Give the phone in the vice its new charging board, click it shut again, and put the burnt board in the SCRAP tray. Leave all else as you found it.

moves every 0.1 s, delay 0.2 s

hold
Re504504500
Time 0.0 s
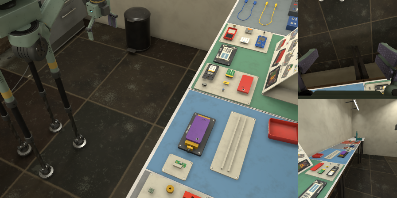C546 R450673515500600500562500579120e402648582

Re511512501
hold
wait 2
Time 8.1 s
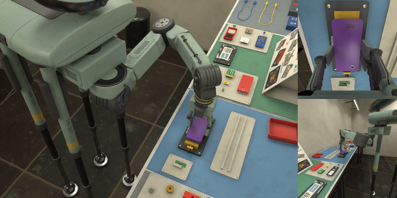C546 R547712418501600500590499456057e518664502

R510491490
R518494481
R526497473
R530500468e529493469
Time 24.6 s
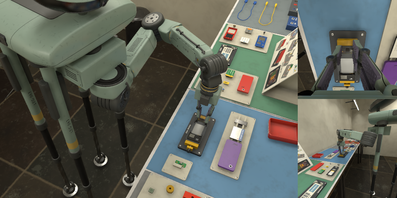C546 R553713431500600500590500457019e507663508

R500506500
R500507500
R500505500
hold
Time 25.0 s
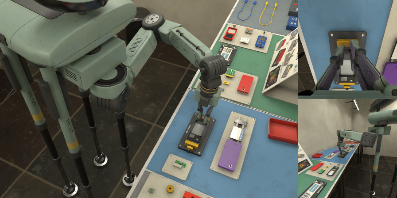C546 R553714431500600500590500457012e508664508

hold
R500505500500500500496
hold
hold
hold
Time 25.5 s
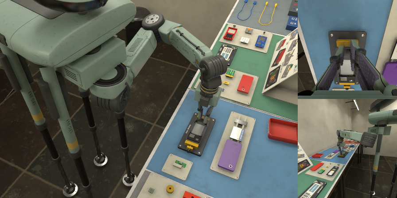C546 R553714431500600500590500457011e508664508

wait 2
R500502500
R500500500
R500497500
R500494500
R500492500e499492498
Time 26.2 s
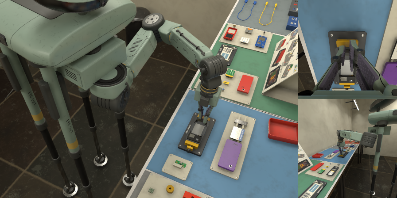C546 R554714431500600499590500457008e508664508

R502490499
R510489498
R520489496
R534491494
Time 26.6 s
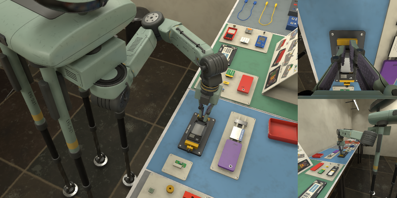C546 R554711431500600500590500457008e507661508

R545493492e528495480
R551496491e530495477
R554497490e532496473
R555498490e532501472
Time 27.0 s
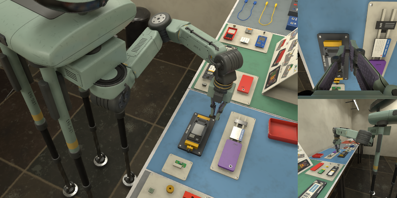C546 R567707429499600499590500457008e516660502

R554499490e530501471
R554501491e529502469
R554502491e530504466
R554503491e528504464
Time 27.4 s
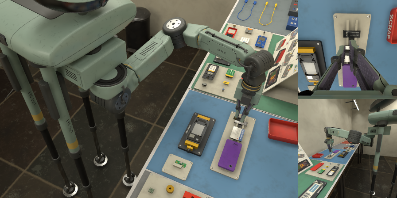C546 R589706425499600500590501457008e529659490

R553505490e527504461
R552506491e525505459
R549508491
R540511493
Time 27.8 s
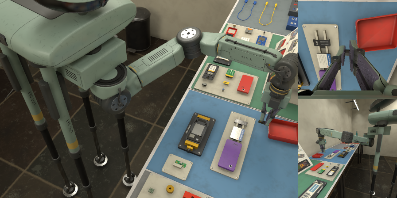C546 R612707421499600500590501457008e542661475

R528513495
R514509498
hold
R501500500
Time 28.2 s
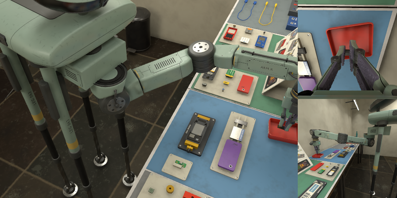C546 R628711418499600499590501457008e550665459

hold
R501501500
R501506502
R501512503
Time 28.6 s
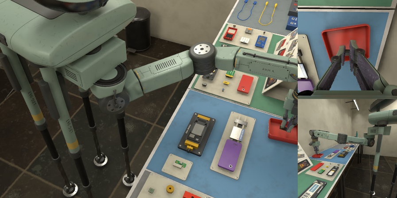C546 R630712418500600500590500457008e550665458

R501516502
R500517501
R500513500
R500508500
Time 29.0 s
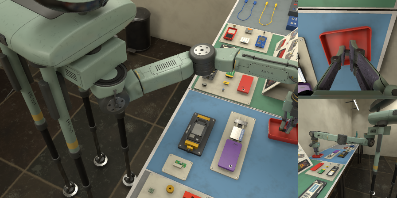C546 R630716419500600500590500457008e550668459

R500504500
hold
hold
R500499500500500500539e500495499
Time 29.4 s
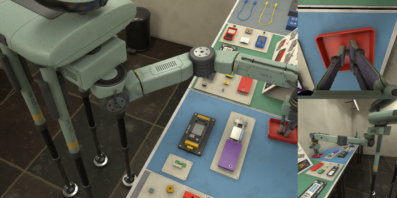C546 R630720419500600500590500457008e550670460

R500496500
R500490500
R500484499
R500478500
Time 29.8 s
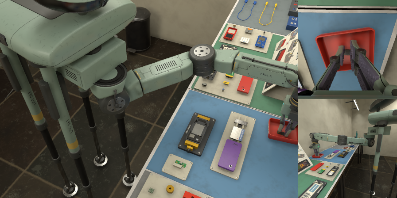C546 R630720419500600500590500457016e550668460

R498476500
R490482496
R480489493
R468494489e490493523
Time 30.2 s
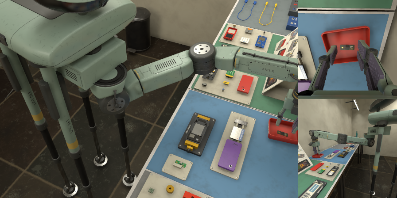C546 R630711419500600500590500457048e550665459

R458496486e486491528
R452497483e486492526
R450498483e487494523
R449498482e488495519
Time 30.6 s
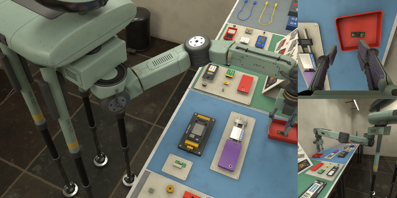C546 R617708414501600500590499457048e546662468

R449499482e489495516
R448499482e490496514
R448499482e492495510
R448500482e493495508
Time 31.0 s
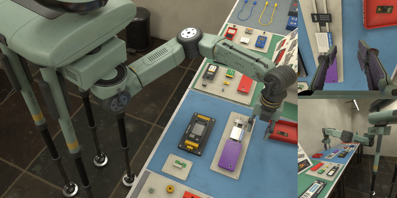C546 R596707407501600500590499457048e540659477

R450501482e495495505
R449501482e496495503
R449501482e497494500
R449502482e499493497
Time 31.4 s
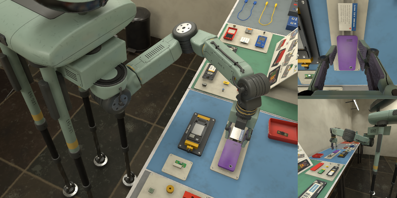C546 R575707399501600500590499457048e537657481

R449502481e501492494
R450502482e502492492
R450503482e504493488
R451504483500500501500e510502485
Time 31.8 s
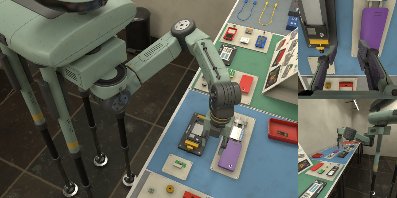C546 R553708392501600500590499457048e536653480

R455505484e515510482
R463508486
R474509490
R486510495
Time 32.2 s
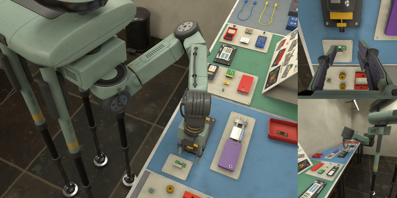C546 R533709384501600500590499457048e539653474

R496509498
R500505500
R500502500
hold
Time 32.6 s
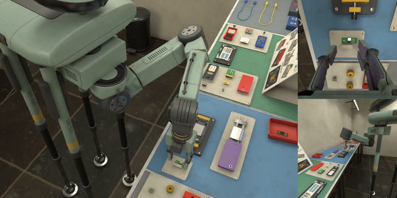C546 R526713382500600500590500457048e542654471

hold
R507503501
R513506501
R516508501500501500500
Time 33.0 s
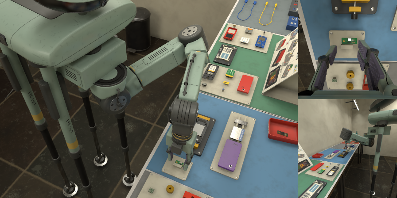C546 R526714382500600500590500457048e542655471

R514508501
R509508501
R504508500
R500507500
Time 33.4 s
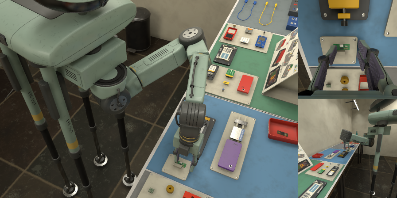C546 R532717382500600500590500456048e542658472

R500506500e500500499
R502504499e500499499
R504502498e500498498
R506502497
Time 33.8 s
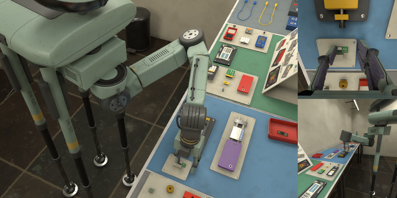C546 R532720382500600500590500456048e543659472

R506501497
R503498498
R499495501
R493493508
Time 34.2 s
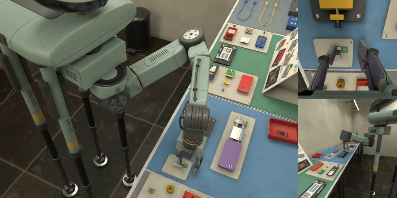C546 R534720381499600500590501456048e543658471

R489494513
R491497510
R496499504
hold
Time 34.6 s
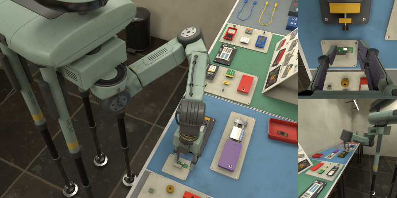C546 R531717385500600500590500456048e541658474

hold
R500501500500500500465
hold
R500502500
hold
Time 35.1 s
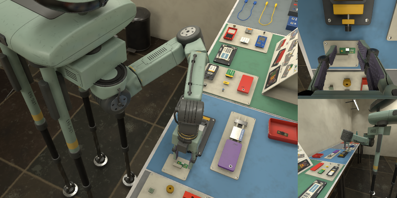C546 R531717385500600500590500456047e541658475

R500502500
R500502500
R500503500
R500504500
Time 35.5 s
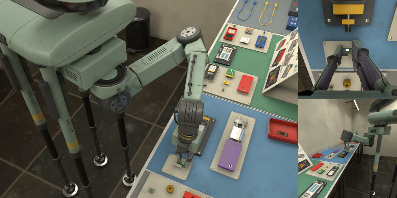C546 R531718385500600500590500456016e541658475

R500506500
R500507500
R500505499
hold
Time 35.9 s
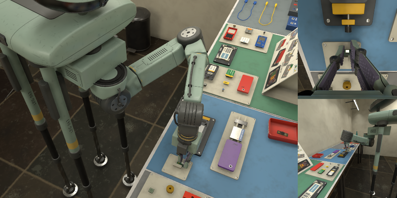C546 R531720385500600500590500456013e541659475

hold
R500504500501500500496
hold
R500505500500500500500
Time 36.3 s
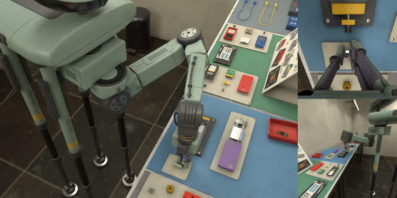C546 R531720385500600500590500456013e541659475

hold
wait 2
R500502500
R500500500
R501497501e498495501
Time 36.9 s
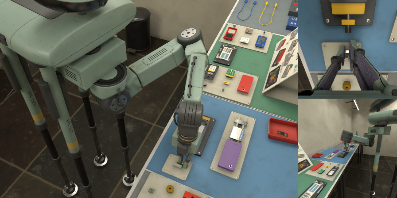C546 R531720385500600500590500456009e541660475

R501494502
R501491502
R501490502
R503486506
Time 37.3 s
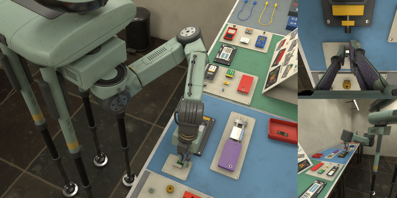C546 R531718386500600500590500456009e540658475

R507484513
R513485525
R518487536e477507534
R522490543e471509539
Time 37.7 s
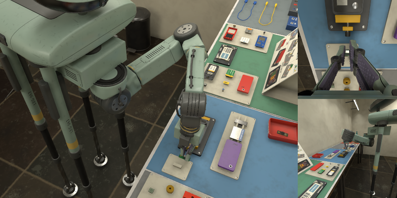C546 R533712389500600500590500456009e538657478

R523493546e469510537
R523496547
R523498546e466505531
R523500545e464496526
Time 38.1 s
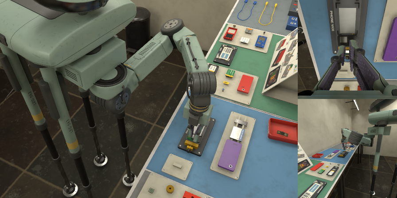C546 R542709408500600499590500456009e527661494

R522501543e469498521
R517503535e479506515
R513506525e487509510
R507508513e494507505
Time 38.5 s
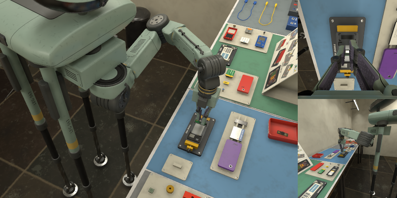C546 R551708426500600500590500456009e513663505

R502508504
R500506500
hold
hold
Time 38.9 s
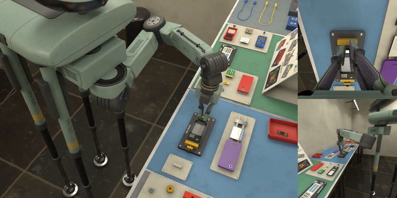C546 R554712431500600500590500456009e509666508

hold
R500502500
R500504500500499500500
R500505500
R500504500
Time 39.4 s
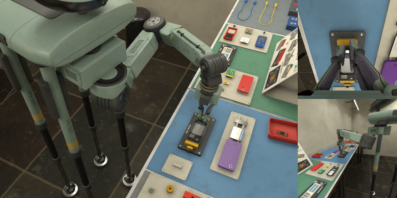C546 R554712431500600500590500456009e509667508

R500504500
R500504500
hold
hold
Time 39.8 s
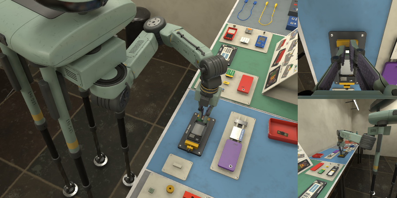C546 R554714431500600500590500457009e509668508

R500500500
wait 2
R500499500500500500540
R500497500500500500540
R500492500500500500540
R501487500500500500540
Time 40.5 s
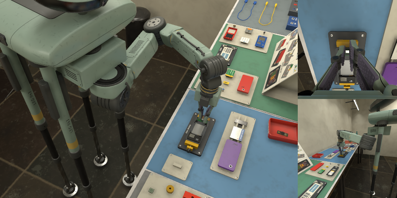C546 R554714431500600500590500457010e509668508

R508485499500500500538
R518487499499500501500e508493494
R531492498497500502500e515498490
R541495498496500502500e519501488
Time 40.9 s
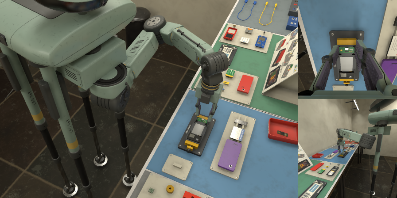C546 R555710431500600500590500457041e510666508

R547498498496500501500e523504485
R550500498497500501500e525505483
R548504498497500501500e525507482
R544507498496500501500e522507483
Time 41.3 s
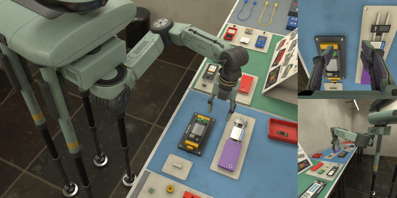C546 R571707430497600495590500457062e518666503

R535510499497500501500
R524512499498500500500
R512512499
R504510500
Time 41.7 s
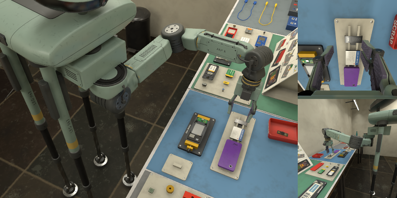C546 R589709430494599490590501456062e527669495

R500506500
hold
hold
hold
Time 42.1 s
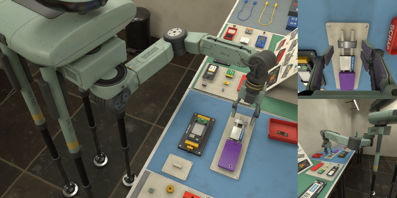C546 R592713429495599489590500456062e529671495

R500505500
R500509500
R500511500
R500510500
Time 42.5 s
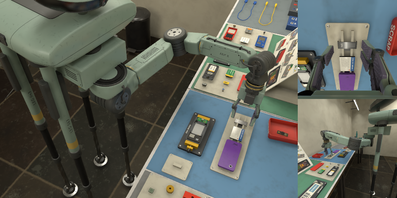C546 R592715429495599489590500456062e529672495

R500508500
R500506500
Re498497501
hold
